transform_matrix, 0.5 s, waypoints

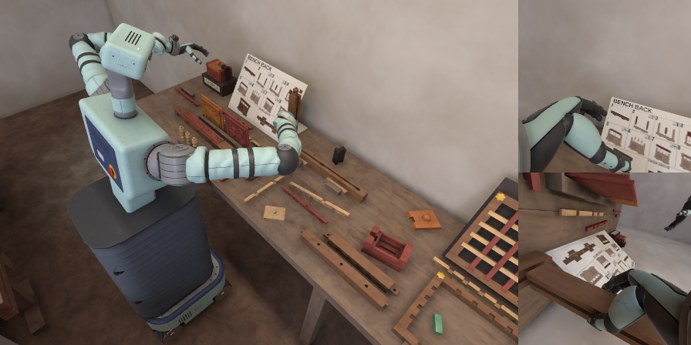R 680 -115 181, 85 -1 -52, 2 100 1, 28, tips 14 19 104, 20 60 105, 5 60 105. L 542 332 341, 47 -67 -57, -82 -57 0, 70, tips 13 2 105, 20 -81 105, 5 -81 105. Base. Camera -159 -858 1001, 45 52 -72, 75 -66 0
right matrix: -0.520 0.022 0.854 0.680 0.019 1.000 -0.015 -0.115 -0.854 0.009 -0.520 0.181; gripper: 0.028; thumb: 0.014 0.019 0.104; index: 0.020 0.060 0.105; middle: 0.005 0.060 0.105
left matrix: 0.326 -0.818 0.474 0.542 -0.466 -0.575 -0.672 0.332 0.822 -0.002 -0.569 0.341; gripper: 0.070; thumb: 0.013 0.002 0.105; index: 0.020 -0.081 0.105; middle: 0.005 -0.081 0.105
base: 0.000 0.000 0.000

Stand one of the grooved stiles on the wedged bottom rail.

right matrix: -0.519 0.013 0.855 0.679 0.018 1.000 -0.005 -0.114 -0.855 0.013 -0.519 0.171; gripper: 0.014; thumb: 0.013 0.038 0.099; index: 0.019 0.049 0.102; middle: 0.005 0.049 0.101
left matrix: 0.321 -0.820 0.474 0.542 -0.468 -0.572 -0.673 0.332 0.823 -0.006 -0.568 0.341; gripper: 0.069
